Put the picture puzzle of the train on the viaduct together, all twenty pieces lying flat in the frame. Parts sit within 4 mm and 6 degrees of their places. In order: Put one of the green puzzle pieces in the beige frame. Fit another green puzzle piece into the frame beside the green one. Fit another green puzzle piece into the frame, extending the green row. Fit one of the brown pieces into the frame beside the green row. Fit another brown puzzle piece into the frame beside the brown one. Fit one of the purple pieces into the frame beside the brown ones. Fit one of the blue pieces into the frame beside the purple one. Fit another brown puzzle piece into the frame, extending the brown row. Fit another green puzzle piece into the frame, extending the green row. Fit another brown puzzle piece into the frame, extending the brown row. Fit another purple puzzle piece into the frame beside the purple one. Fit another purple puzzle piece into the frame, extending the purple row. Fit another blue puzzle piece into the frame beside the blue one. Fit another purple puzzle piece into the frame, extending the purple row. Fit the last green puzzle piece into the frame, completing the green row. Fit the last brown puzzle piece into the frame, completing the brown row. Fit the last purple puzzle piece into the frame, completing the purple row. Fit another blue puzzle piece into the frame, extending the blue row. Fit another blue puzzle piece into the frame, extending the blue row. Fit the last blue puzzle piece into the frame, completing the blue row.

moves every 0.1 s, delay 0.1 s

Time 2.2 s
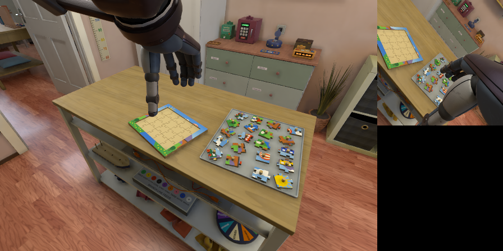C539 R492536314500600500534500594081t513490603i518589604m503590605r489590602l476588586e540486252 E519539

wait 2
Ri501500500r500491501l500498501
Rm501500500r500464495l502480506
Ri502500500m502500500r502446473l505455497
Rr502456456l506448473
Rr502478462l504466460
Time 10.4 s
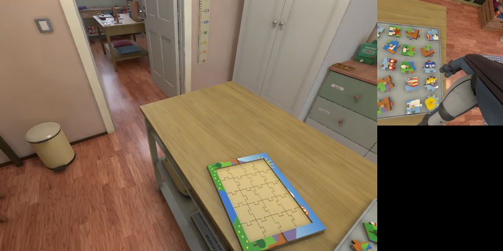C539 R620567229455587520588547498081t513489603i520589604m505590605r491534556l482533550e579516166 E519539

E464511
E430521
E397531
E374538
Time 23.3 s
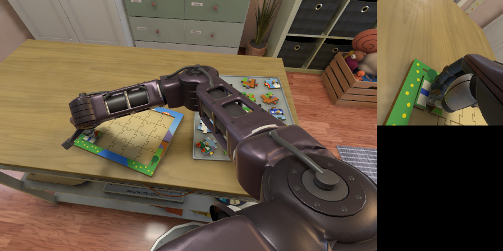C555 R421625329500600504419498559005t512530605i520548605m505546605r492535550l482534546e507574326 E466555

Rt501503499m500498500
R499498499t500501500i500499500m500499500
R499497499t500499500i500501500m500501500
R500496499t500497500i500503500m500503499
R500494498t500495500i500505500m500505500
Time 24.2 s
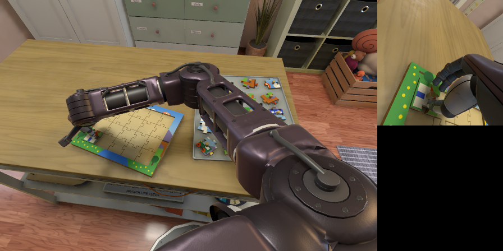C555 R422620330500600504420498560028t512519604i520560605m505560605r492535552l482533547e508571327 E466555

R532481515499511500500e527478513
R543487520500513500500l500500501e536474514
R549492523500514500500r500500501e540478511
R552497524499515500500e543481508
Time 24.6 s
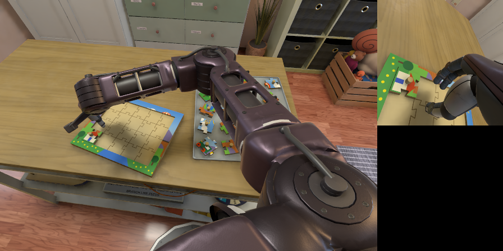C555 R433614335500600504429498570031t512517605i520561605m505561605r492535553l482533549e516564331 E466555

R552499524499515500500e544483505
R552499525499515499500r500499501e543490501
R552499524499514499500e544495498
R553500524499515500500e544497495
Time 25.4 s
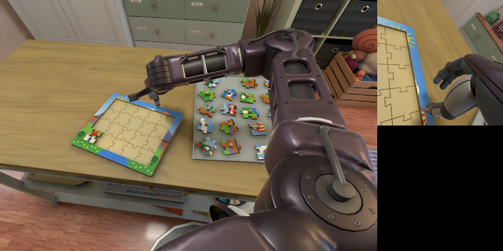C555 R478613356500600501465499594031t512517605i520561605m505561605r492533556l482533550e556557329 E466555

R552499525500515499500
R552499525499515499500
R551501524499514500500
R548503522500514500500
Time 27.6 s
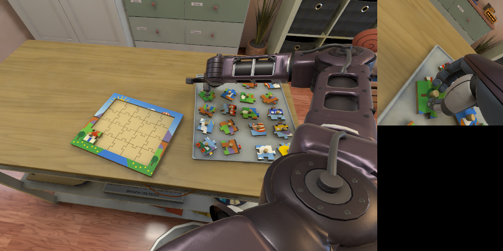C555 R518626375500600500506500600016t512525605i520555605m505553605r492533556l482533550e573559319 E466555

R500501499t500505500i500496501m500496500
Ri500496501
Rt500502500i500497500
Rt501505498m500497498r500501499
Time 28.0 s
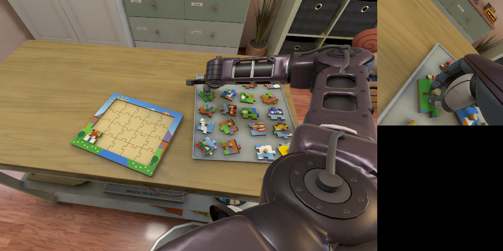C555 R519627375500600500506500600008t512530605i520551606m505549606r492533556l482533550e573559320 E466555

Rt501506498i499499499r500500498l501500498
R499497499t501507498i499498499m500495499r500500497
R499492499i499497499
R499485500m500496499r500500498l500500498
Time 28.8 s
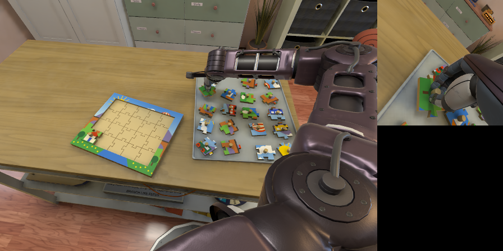C555 R519619375500600500506500600004t513531604i520549605m505547606r492533551l482533546e575557319 E466555

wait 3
Rr500501499
hold
R499500500
hold
hold
R500499499
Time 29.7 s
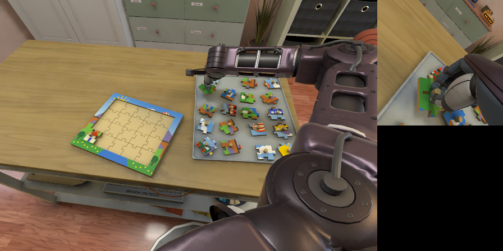C555 R519618375500600500506500600004t513531604i520549605m505547606r491535550l482534545e575557319 E466555

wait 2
R497496498500499500500
R494492496500498500500
R485490491500496500500
R475490485500494499500
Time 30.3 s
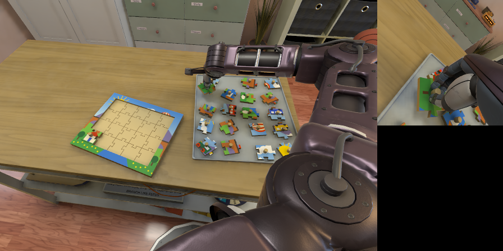C555 R517616374500600500504500600004t513531604i520549605m505547606r491535550l482534545e575556319 E466555

R464492478500492499500e485499510
R455494472500490499500e479500513
R450497469500489499500e473502515
R448499467500488500500e470503515
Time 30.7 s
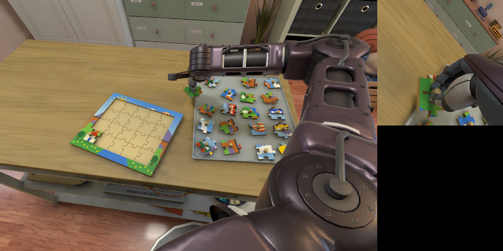C555 R502613366501600500492500600004t513531604i520549605m505547606r491535550l482534545e569556322 E466555

R447500467500488500500e466497516
R446500467500488500500e458490517
R447499468500488499500t498505498i500498499m500496498e454482516
R448499467500488499500e449478514
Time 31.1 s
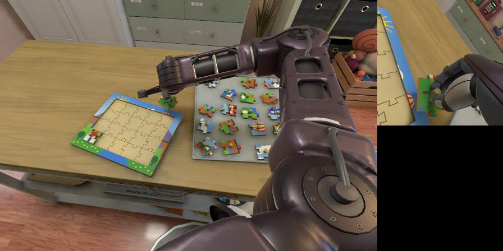C555 R481613353501600501476500597004t513531604i520549605m505547606r491535550l482534545e555555329 E466555

R448499467500488499500
R448500467500488500500
R448500467500488500500i500499500
R448500467501489500500t500505499m500497499
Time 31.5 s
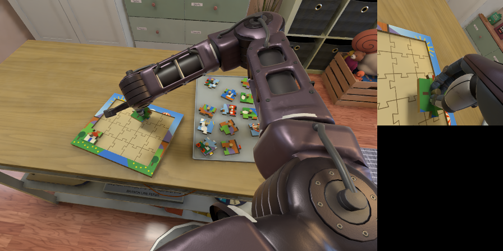C555 R460614340502600501460500592005t512531604i520548605m505547605r491535550l482534545e535550334 E466555

R449500468501489500500r500500501
R452503470500489500500
R460505475500490500500i499499500
R469508480500492500500
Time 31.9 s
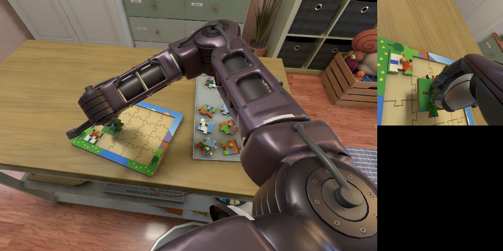C555 R440614329503600502446500584005t512531605i520549605m505547606r492535551l482534545e515553332 E466555

R480509487501495500500
R490509493501497500500
hold
R499502498
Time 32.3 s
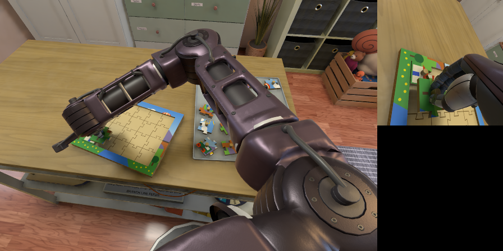C555 R433618324503600503441499580005t512531605i520549606m505547606r492535551l482534545e506557330 E466555

Rt500504499l500500501
hold
Re486455496
Rr500499501
Rt499503499i500499499
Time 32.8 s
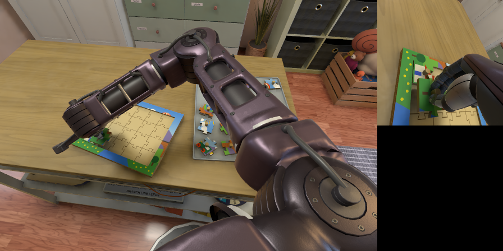C555 R432619324503600503440499580005t512531605i520549606m505547606r491535551l482534546e504551329 E466555

Rm500497499
Rl501500501
Rt500505499
R500500499l501500500
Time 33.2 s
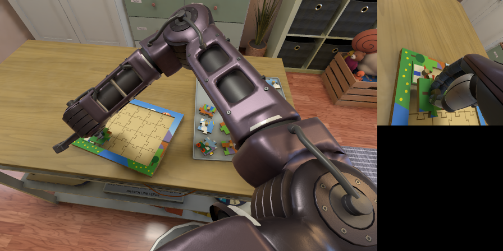C555 R432618324503600503441499580005t512530605i520549605m506547606r492534552l482534547e502546328 E466555

R500504499499503499500m499497498
R500508500498505498500r500501499l500500499
R500510500
R500510500
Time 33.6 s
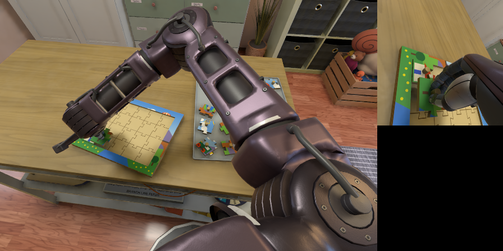C555 R433620325504600501443501582005t513531605i520549605m505547605r492534552l482534547e501547328 E466555

R500508499
R500506499e498501499
R499505499
R499504499
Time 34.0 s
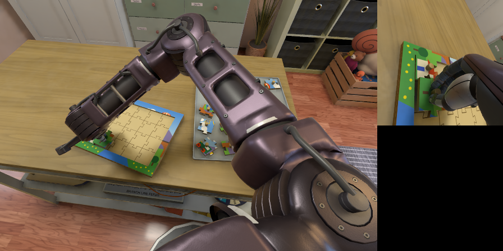C555 R433623325505600501444502583005t513531605i520549605m505547605r492535551l482534546e501549328 E466555

R500504499500501500500
R500505499
R499505499t500507497
Rt500508497i500501501r500500499
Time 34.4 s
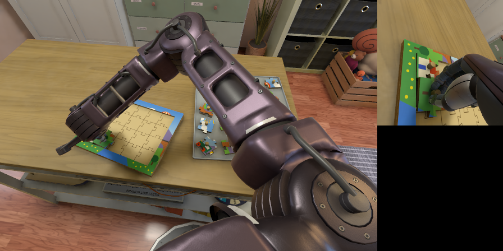C555 R432624325504600501445501583005t512530605i520548604m505547605r492535551l482534546e500549328 E466555

Rl500500499
hold
R500504499
hold
R500502499
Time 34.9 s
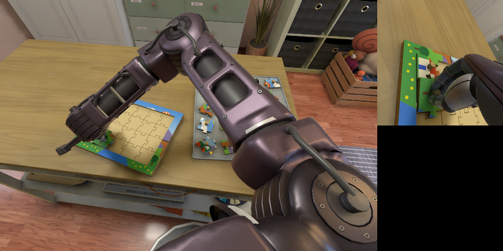C555 R432624325504600501445501583004t512530605i519547604m505547605r492535550l482534545e500549328 E466555

R500498499
R499493499500500500500
R499489500t500507498
R500487499t500505499
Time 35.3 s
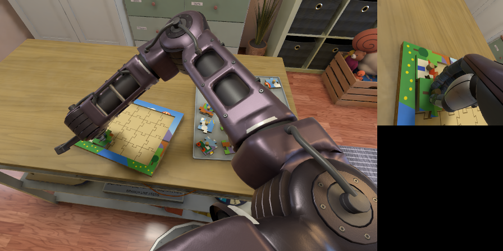C555 R432622325504600501445501583004t512532604i520549605m505547605r492535550l482534545e501548328 E466555

R500486499i500498499
R500488499
Rr500500501l501500501
hold
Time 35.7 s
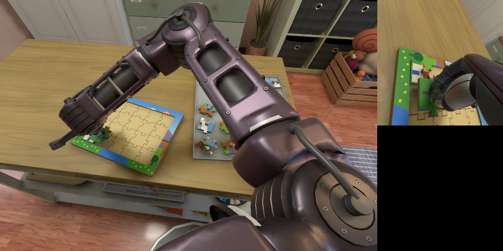C555 R432617325504600501445501583004t512531605i520549605m505548605r492535550l482534545e502545328 E466555

hold
R500503498499498502500
R500508497498497503500
R500510498498497502500
R500510498e499506500
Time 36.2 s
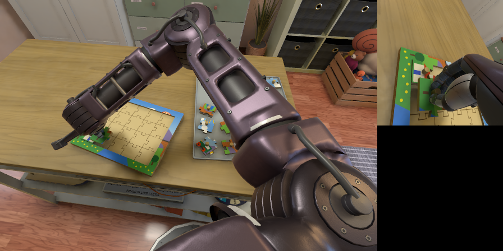C555 R432619325502600500443501582004t512531605i520549605m505548605r492535551l482534546e503546329 E466555

R500508499e499504500
R500507499t500505498r500500499e498503499
R500506499m500496499
R500504498l500500499
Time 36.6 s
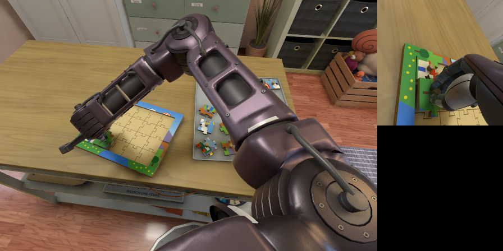C555 R433624325501600499442502581004t512531604i520549605m505548605r492535551l482534546e503549329 E466555

R500503498
R500504498t500506498
Rm500496498
hold
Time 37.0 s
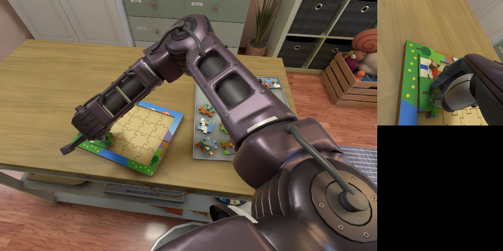C555 R433625325501600499442502581004t512531604i520549605m505547606r492535550l482534545e502550329 E466555

R500500499
hold
hold
Rt500503499i500499500m500498499
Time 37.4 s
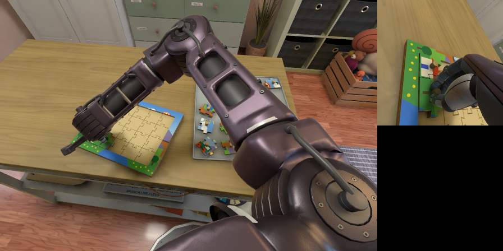C555 R433625325501600499442502581004t512531604i520549605m505547605r492535550l482534545e503550329 E466555

R499498499t499500500i500500501m500500501
R499497499t500498500i500502500m500502500
R500496499t500496500i500504500m500504500
R500494499t500489500i501511500m500512499r500500501l500500501
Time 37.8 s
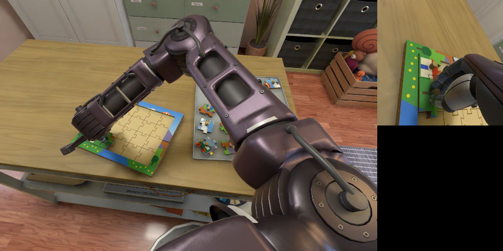C555 R433625325501600499442502581007t512530604i520550605m505548606r492535550l482534545e503550329 E466555

R500490499t500488500i500511500m500513499r500499502l500499503
R502483500500501500500t500491500i499507500m500509500r500499504
R508478502500502500500r500499504l500499503
R520478508500504500500r500500502e521482506
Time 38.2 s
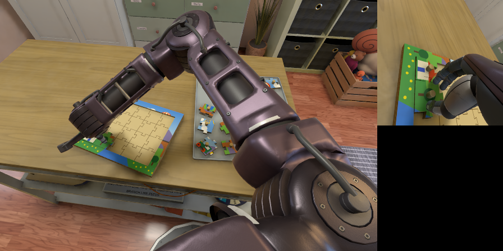C555 R433621325501600499442502582029t512519604i520560605m505560605r492534552l482533548e504548329 E466555

R532481515500505500500r500500502e532482508
R543487521500505500500l500500501e542489509
R549493524500506500500m501500500e549492508
R552497524500506500500
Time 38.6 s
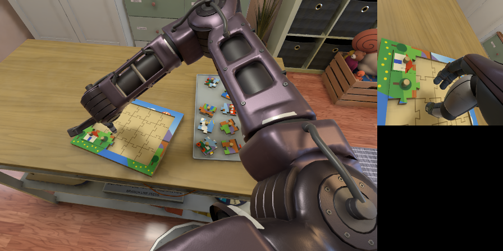C555 R445613330501600499447502585031t512518604i520561605m505561606r492534555l482532549e516541332 E466555

R552499524500506500500
R552499524501506500500
R552500525501507499500e554500495
R552499525501507499500e552501491
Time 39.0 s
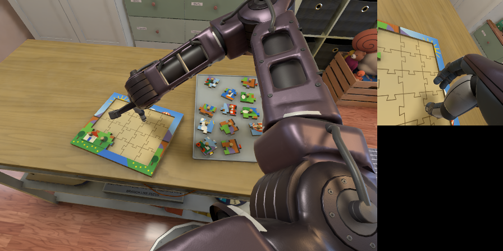C555 R468613342500600499456501590031t512518604i520561605m506561606r492534556l482532550e543541332 E466555

R551500525500507500500e554506487
R552500525500506500500e554511483
R552500525500506500500
R552499525501507499500
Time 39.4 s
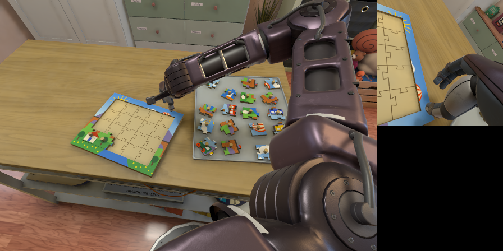C555 R490613352500600499464501593031t512518604i520561605m506561606r492534556l482532550e564545325 E466555

R552500525501507499500e542512476
R552499525500506500500
R552499525500506500500
R552499526501507500500
